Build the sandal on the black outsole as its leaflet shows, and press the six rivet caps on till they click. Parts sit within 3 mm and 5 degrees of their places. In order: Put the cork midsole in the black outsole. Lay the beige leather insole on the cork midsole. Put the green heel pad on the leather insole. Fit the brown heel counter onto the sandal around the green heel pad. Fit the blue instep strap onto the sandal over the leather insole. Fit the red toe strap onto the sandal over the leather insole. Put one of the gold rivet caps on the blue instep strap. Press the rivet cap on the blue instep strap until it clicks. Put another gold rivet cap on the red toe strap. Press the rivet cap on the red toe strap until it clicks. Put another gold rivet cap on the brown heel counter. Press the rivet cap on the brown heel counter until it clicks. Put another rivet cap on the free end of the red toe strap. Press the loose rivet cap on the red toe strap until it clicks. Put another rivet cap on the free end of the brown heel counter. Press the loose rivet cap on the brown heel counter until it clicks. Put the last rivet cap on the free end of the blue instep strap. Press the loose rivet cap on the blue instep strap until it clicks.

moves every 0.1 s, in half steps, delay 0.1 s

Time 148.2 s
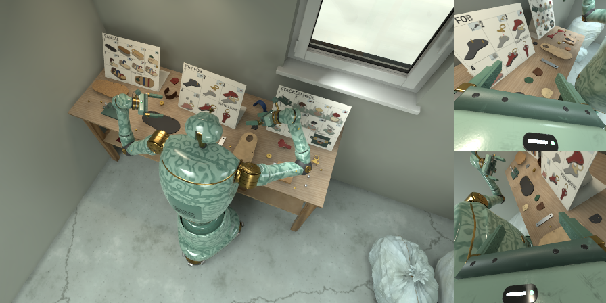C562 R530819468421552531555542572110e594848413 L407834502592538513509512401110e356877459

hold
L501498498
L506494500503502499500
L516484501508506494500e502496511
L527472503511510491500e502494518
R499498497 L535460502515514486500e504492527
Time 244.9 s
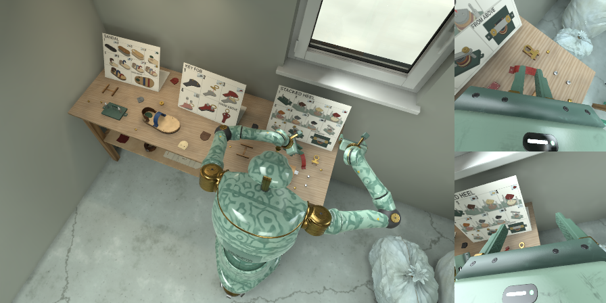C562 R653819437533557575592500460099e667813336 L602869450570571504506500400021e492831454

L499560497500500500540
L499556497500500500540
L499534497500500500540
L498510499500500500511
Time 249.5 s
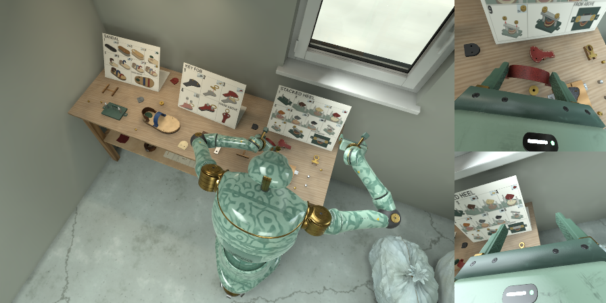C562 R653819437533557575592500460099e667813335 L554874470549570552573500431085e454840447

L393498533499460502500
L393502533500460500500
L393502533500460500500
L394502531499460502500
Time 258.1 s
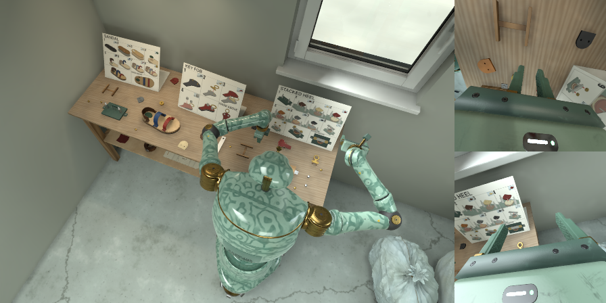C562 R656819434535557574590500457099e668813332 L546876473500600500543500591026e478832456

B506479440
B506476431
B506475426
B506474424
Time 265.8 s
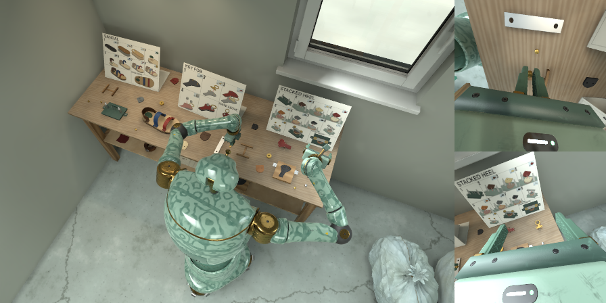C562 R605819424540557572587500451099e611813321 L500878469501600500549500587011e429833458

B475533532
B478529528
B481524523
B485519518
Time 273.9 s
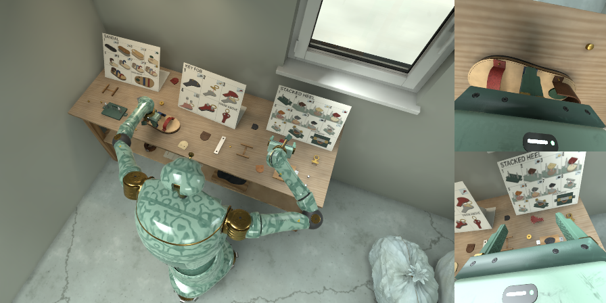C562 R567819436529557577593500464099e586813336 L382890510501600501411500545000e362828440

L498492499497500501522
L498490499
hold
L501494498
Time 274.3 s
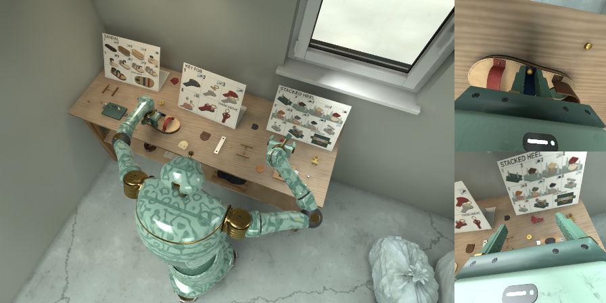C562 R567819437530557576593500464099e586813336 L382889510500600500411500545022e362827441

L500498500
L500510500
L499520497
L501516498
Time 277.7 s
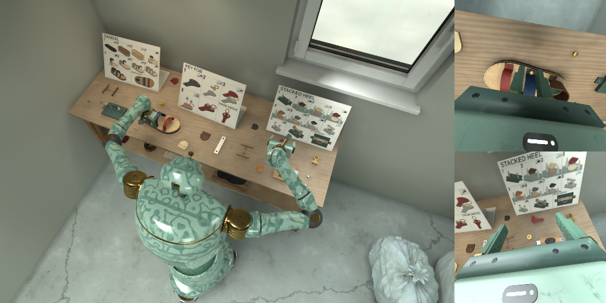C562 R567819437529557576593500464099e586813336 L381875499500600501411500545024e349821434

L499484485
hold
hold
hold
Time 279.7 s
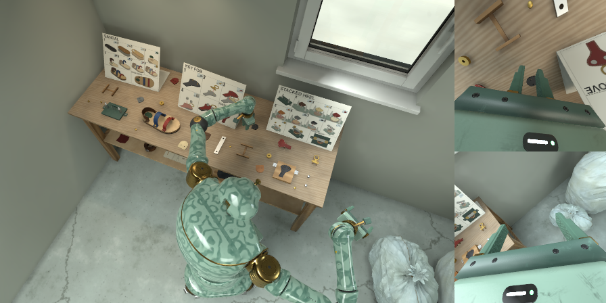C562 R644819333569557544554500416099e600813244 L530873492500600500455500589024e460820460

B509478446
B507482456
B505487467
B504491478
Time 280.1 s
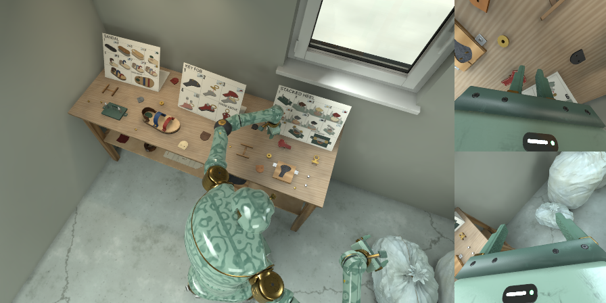C562 R651820301575557533540500408099e593813217 L564873475500600500469500595024e495820454

B502496489
hold
hold
hold
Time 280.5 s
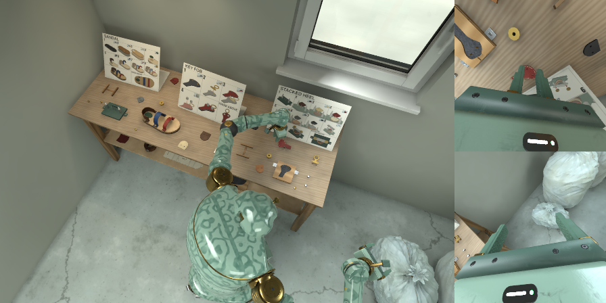C562 R652819297576557531538500408099e592813214 L568873474500600500471500596024e499820453

hold
L513504468500516500500
L523510438500530500500
L529512421500538500500
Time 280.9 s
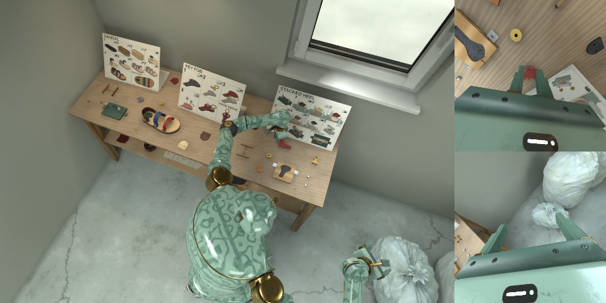C562 R652819297576557531538500408099e592813214 L570874469500600500478500598024e499821453

L529512421500538500500
L531514422498538499500
L530514424498538499500
L530512424498538499500
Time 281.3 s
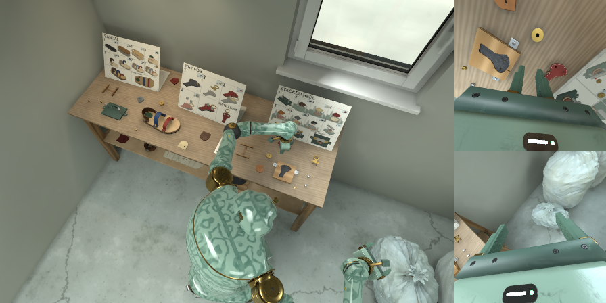C562 R652819297576557531538500408099e592813214 L577877451500600500509500600024e505824451

L529510421500538500500
L529512421500538500500
L530512424498538499500
L530512424498538499500
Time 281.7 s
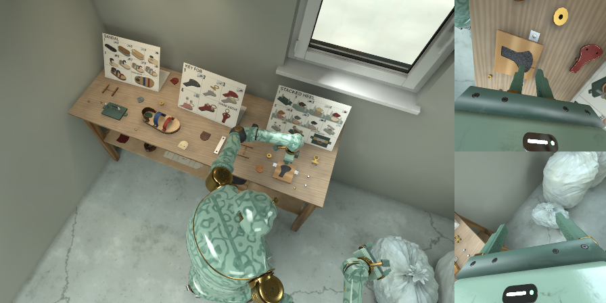C562 R652819297576557531538500408099e592813214 L584880435500600500536500593024e513828448

L528512423500538500500
L528512423500538500500
L530512424498538499500
L530512424498538499500
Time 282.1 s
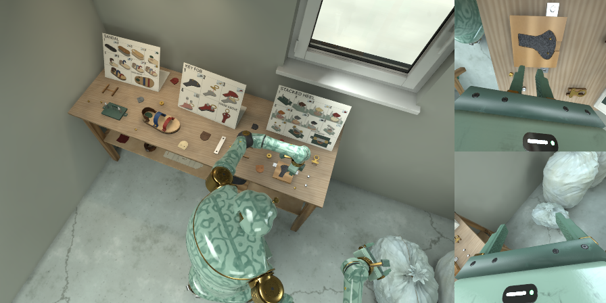C562 R652819297576557531538500408099e592813214 L589882421500600500558500582024e520831444

L531512422500538500500
L529512421501538498500
L527510427499536497500
L516506455498522499500
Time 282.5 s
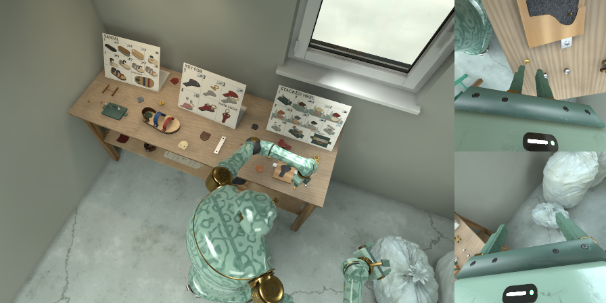C562 R652819297576557531538500408099e592813214 L597885403500600500580500560024e532835435

L506502483
hold
hold
L490526511
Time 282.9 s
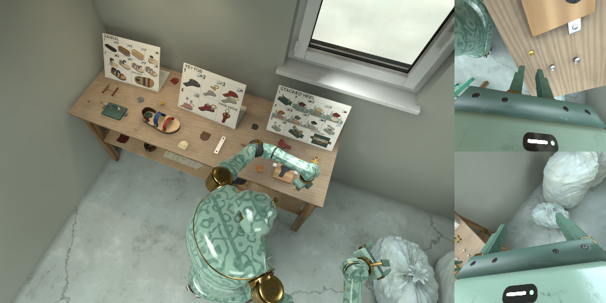C562 R652819297576557531538500408099e592813214 L598886401500600500582500557024e534835434

L480550521
L480556521
L487542513
L494532506
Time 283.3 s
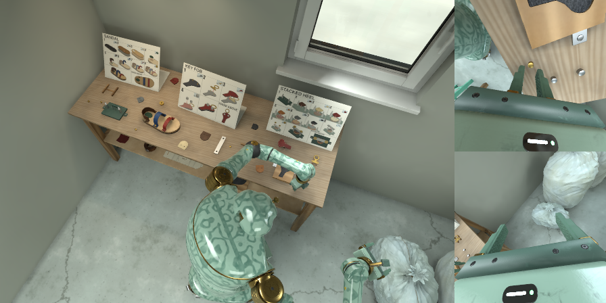C562 R652819297576557531538500408099e592813214 L595896405500600500582500557024e529841434

L497524503
L498514499
hold
L498504499500502500500
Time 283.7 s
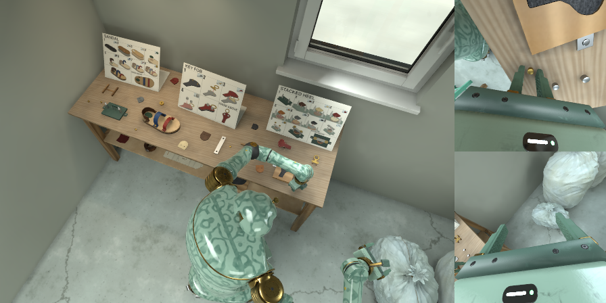C562 R652819297576557531538500408099e592813214 L594899405500600500582500557024e528842434

hold
hold
L500500500
L503496499
hold
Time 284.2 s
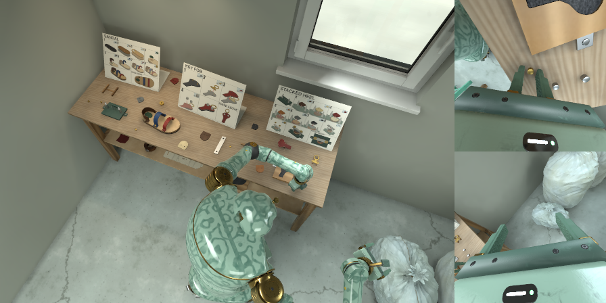C562 R652819297576557531538500408099e592813214 L594899405501600500582499557024e528842434

hold
hold
L498498499500500500476
hold
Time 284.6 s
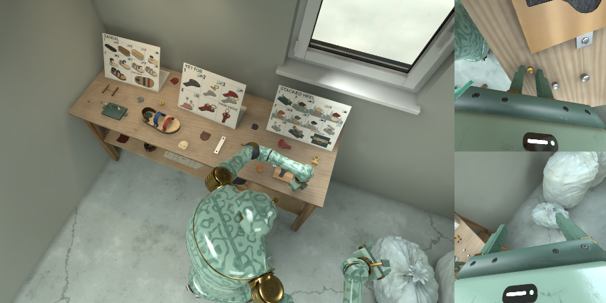C562 R652819297576557531538500408099e592813214 L595898405500600500582500557020e529842434

hold
hold
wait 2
L499482502
L499462502
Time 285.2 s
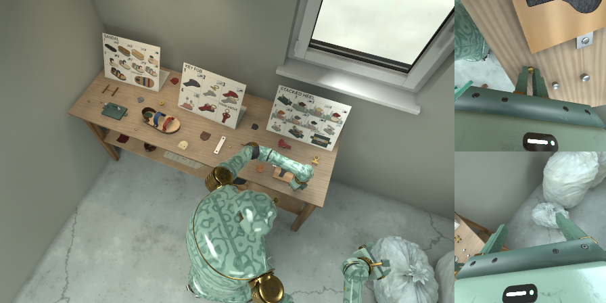C562 R652819297576557531538500408099e592813214 L595898405500600500582500557011e529842434

L500448500
L500442500
L500430500
L500424500e509462510
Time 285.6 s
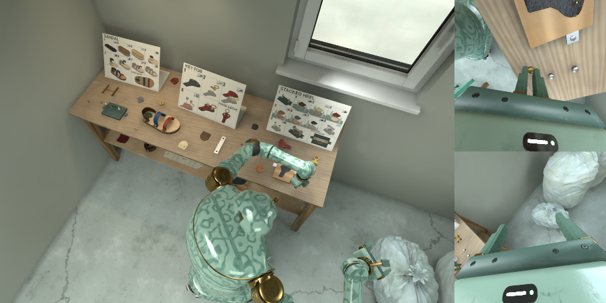C562 R652819297576557531538500408099e592813214 L595885405500600500582500557011e530835437

L500448500
L500480500
hold
hold
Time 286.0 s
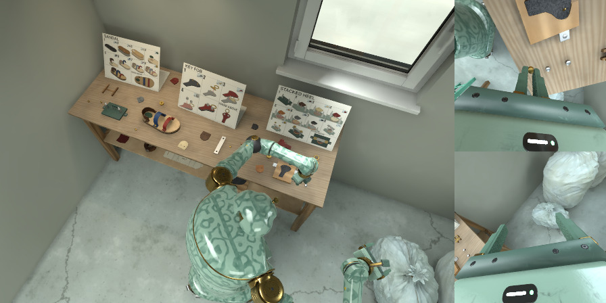C562 R652819297576557531538500408099e592812214 L595878405500600500582500557011e531831437

B500501501
B497505507
B492512518
B485521531
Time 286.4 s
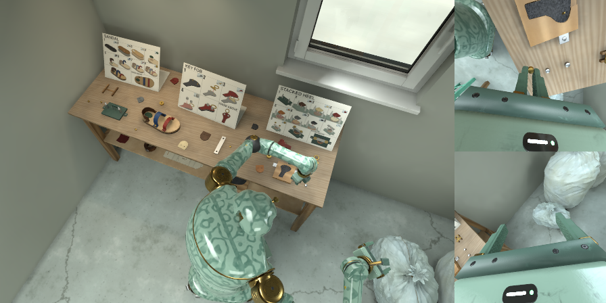C562 R651820302575558533540500408099e592812218 L591879408500600500581500559011e526831440

L494498504 B480530543
B475536552
B472540558
B470542562
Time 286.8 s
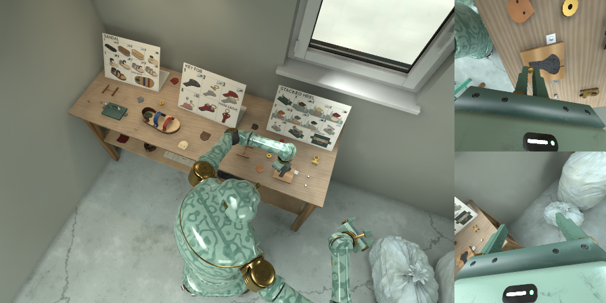C562 R635820335569558543553500415099e590812243 L561879431500600500572500570011e493831453

B470542562
B471540560
B474536554
B478531545
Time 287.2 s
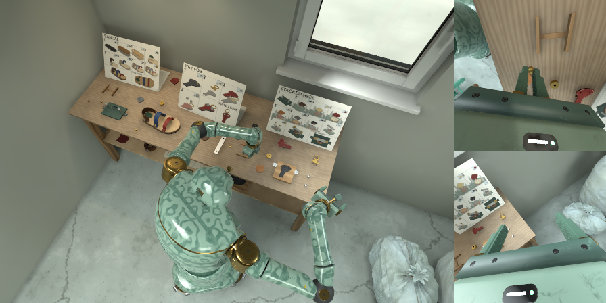C562 R611819370561557555567500426099e583812271 L522878452500600500559500581011e451831462

B484523534
B490515522
hold
hold
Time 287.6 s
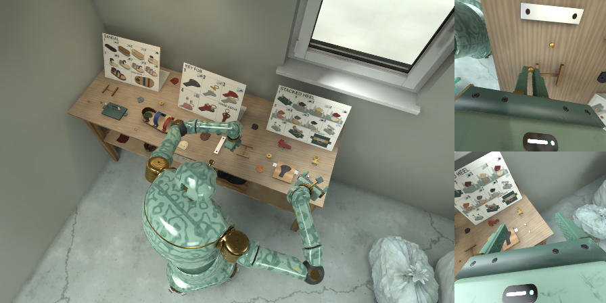C562 R600819383557557559572500430099e579812282 L504878459501600500553500585011e434831463

hold
hold
hold
hold
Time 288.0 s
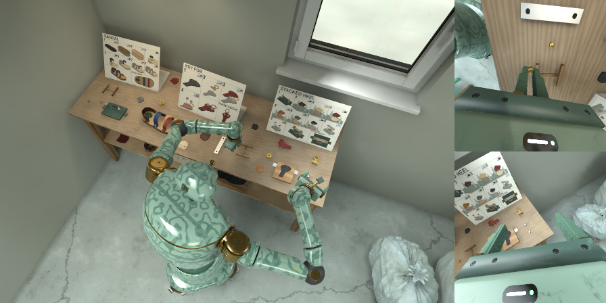C562 R600819382557557559572500430099e579812282 L505878458500600500553500585011e434831463

hold
hold
hold
L470500526500484500500
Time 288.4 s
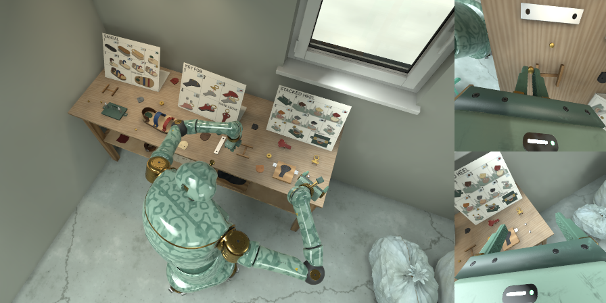C562 R600819382557557559572500430099e579812282 L505878458500600500553500585011e434831463

L442502552500470500500
L427502566500462500500
L427502564500462500500
L428502562499462502500
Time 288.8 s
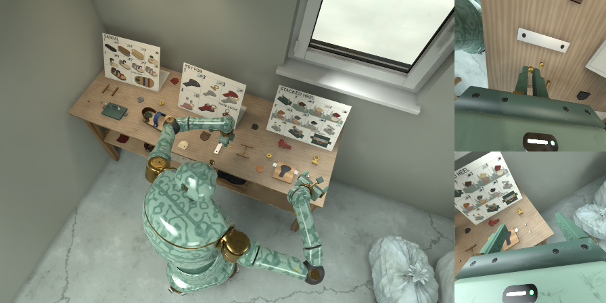C562 R600819382557557559572500430099e579812282 L492879470501600500531500595011e420829465

L428502562501462503500
L427502564502462501500
L427502564502462501500
L427502564500462500500
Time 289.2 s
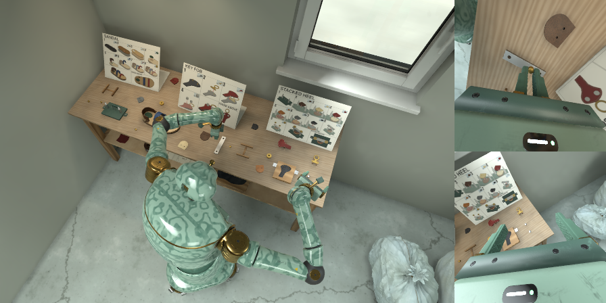C562 R600819382557557559572500430099e579812282 L479879482500600500507500600011e410827465

L427502564500464500500
L429502565502464501500
L429502565501462503500
L428502562499462502500
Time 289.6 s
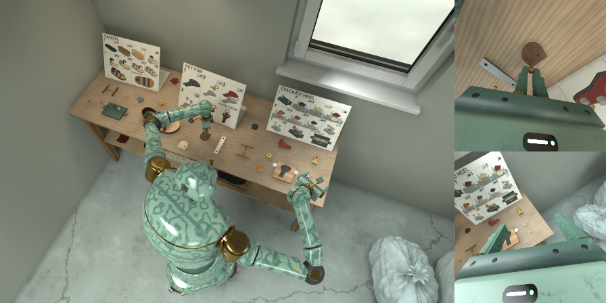C562 R600819382557557559572500430099e579812282 L464880495500600500480500598011e400825464

L428502562500462500500
L427502564502462501500
L429500565502462501500
L430500563502462501500
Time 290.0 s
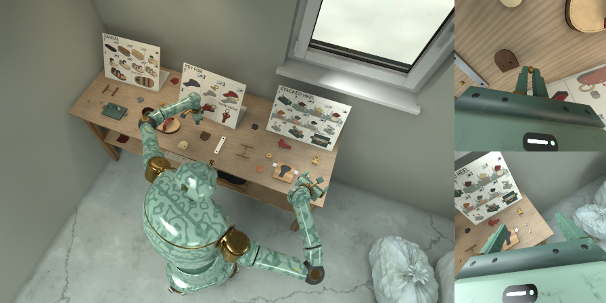C562 R600819382557557559572500430099e579812282 L447881510500600500450500587011e393822463

L430502563502464501500
L428502562502464501500
L427502564502462501500
L429500565502462501500
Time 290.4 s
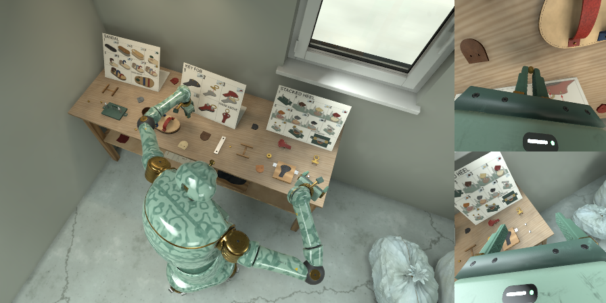C562 R600819382557557559572500430099e579812282 L431881524501600500429501570011e393822463

L432500563501464503500
L436500558501466503500
L443500555502468501500
L457500540502476501500
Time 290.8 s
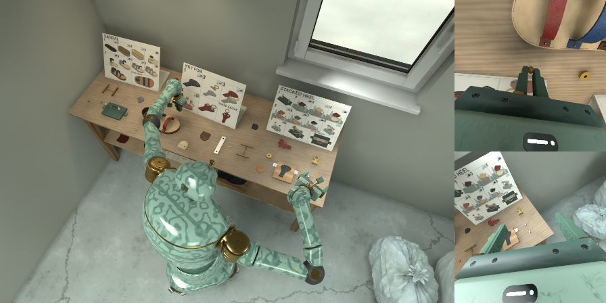C562 R600819382557557559572500430099e579812282 L419881535501600499415501552011e399822465

L478500520
L494498506501498503500
L500498500
hold
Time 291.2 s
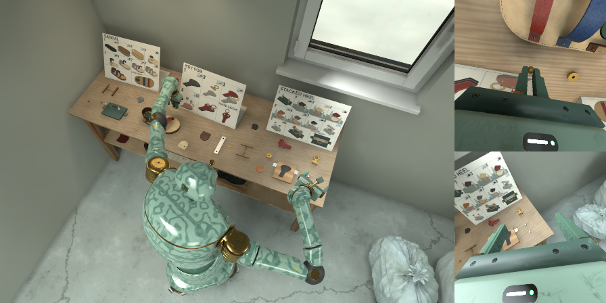C562 R600819382557557559572500430099e579812282 L415881539500600500411500545011e408820467

hold
L491510478
L481520456
L473524444
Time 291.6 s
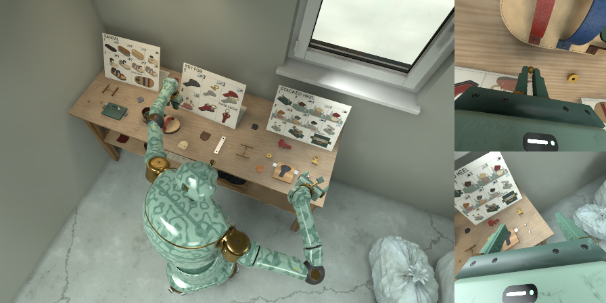C562 R601819383557557559572500430099e579812282 L413884535499600501411499546011e397822464

L475524445
L485524459
L493522478
L496518492
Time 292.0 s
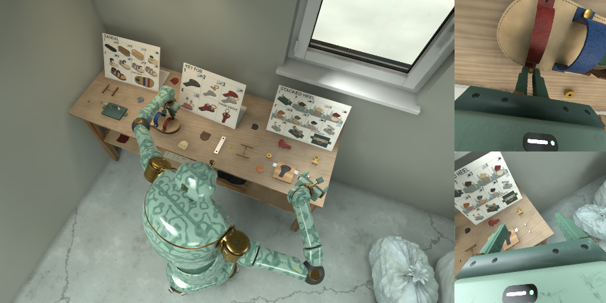C562 R600819382557557559572500430099e579812282 L410889527500600500411500546011e385822460

L498512499500498500500
L500510500
L501510498
hold
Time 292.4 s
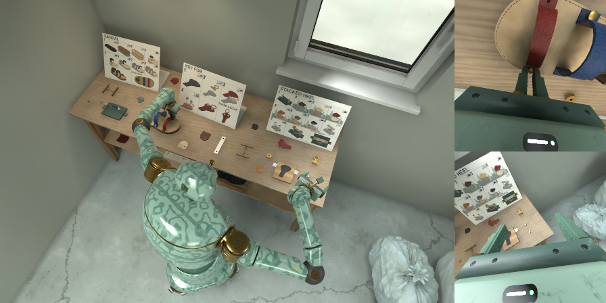C562 R600819382557557559572500430099e579812282 L409891527500600500411500545011e386823460

hold
hold
L500502500500500500511
hold
hold
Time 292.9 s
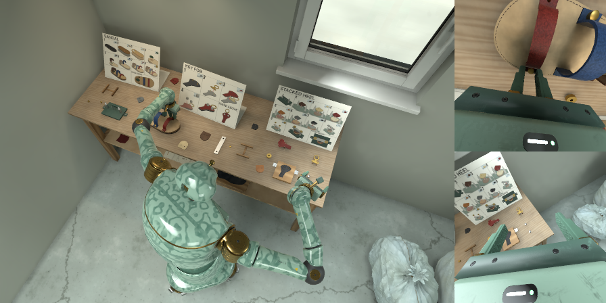C562 R600819382557557559572500430099e579812282 L410892527500600500411500545022e386823460

L501498498
L501496498
L500486500
L500476500
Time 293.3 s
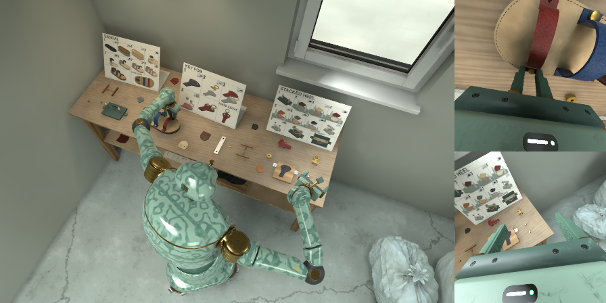C562 R600819382557557559572500430099e579812282 L410891527500600500411500545022e385823460

L500480500
L498490499
hold
L500500500500500500478
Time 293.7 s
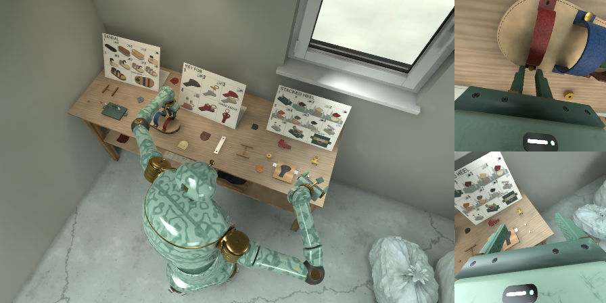C562 R600819382557557559572500430099e579812282 L410888527500600500411500545022e385822459

hold
hold
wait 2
L498504499
L499512497
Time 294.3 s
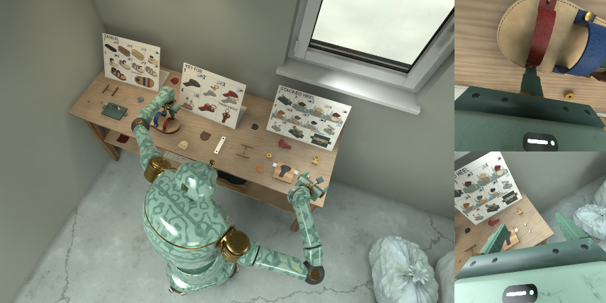C562 R600819382557557559572500430099e579812282 L410888527500600500411500545000e385822460

L501516498
L500516500
L500524500
L498530499
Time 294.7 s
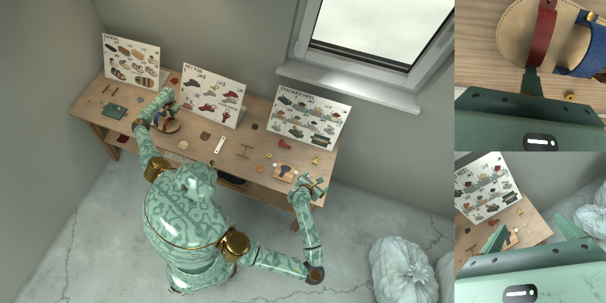C562 R600819382557557559572500430099e579812282 L410890526500600501411499545000e386823460

hold
L500526500
L500508500
L500492500498502499522
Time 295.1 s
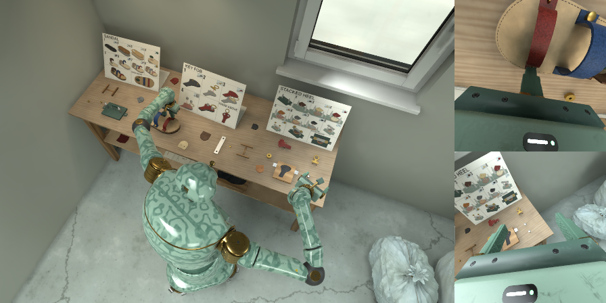C562 R601819382557557559572500430099e579813282 L410890526500600501411499545000e386823460

L500488500
hold
hold
hold
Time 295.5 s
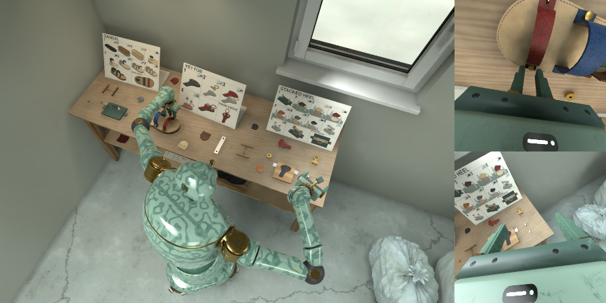C562 R600819382557557559572500430099e579812282 L410888526500600500411500546022e385822460

L500510500
L498518499
L501516498
L501508498
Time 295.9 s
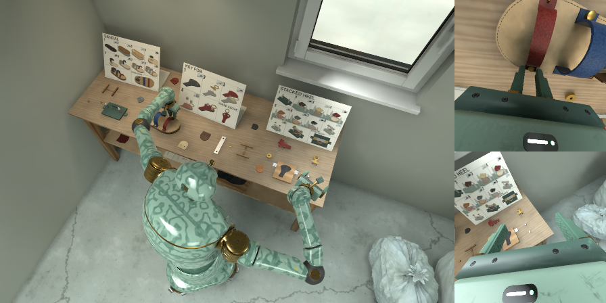C562 R600819382557557559572500430099e579812282 L410890527500600500411500545022e386823460

hold
L498500499
L498500499500500500478
hold
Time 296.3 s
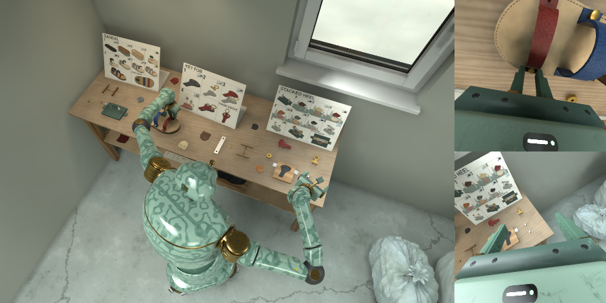C562 R600819382557557559572500430099e579812282 L410891526500600500411500546018e386824460

hold
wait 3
L500494500
L500492500
L500492500
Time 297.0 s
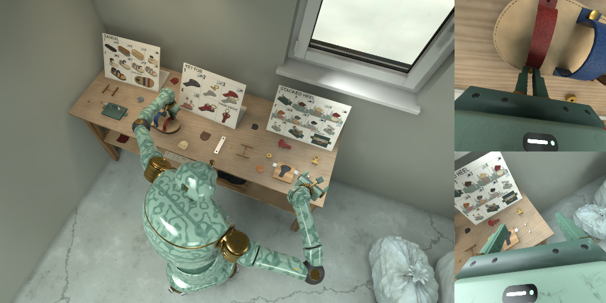C562 R600819382557557559572500430099e579812282 L409891527500600500411500545011e386823460

hold
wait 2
L501500498
L501504498500500500513
hold
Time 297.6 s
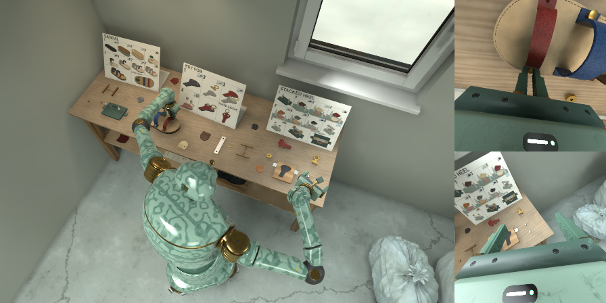C562 R600819382557557559572500430099e579812282 L410891526500600500411500545011e386824460

hold
hold
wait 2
L501476498
L508456494500502500500
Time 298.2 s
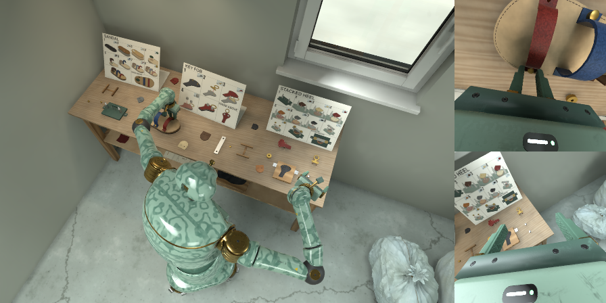C562 R600819382557557559572500430099e579812282 L410891526500600500411500545024e385823459

L534454480500510500500
L565466465500520500500
L581474456500526500500
L586478451500528500500e505494504
